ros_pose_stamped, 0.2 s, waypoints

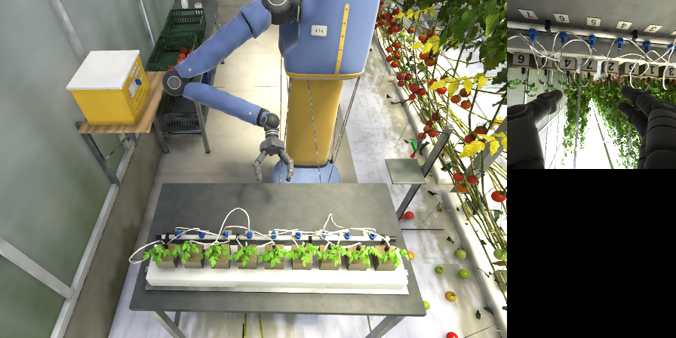R 685 -231 1023, 95 8 -31, -9 100 -1, 100, tips 0 -62 177, 15 60 178, -15 60 178. Base. Camera 1513 -217 2056, -64 -8 -77, -7 100 -4
pose: {position: {x: 0.6854, y: -0.2311, z: 1.0228}, orientation: {x: -0.038, y: 0.807, z: 0.022, w: 0.589}}
gripper: {position: 0.0998}
thumb: {thumb_x: 0.0000, thumb_y: -0.0618, thumb_z: 0.1766}
index: {index_x: 0.0152, index_y: 0.0605, index_z: 0.1781}
middle: {middle_x: -0.0152, middle_y: 0.0605, middle_z: 0.1783}
base: {forward: 0.0000, left: 0.0000, turn_left: 0.000}

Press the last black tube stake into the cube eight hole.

finished: true
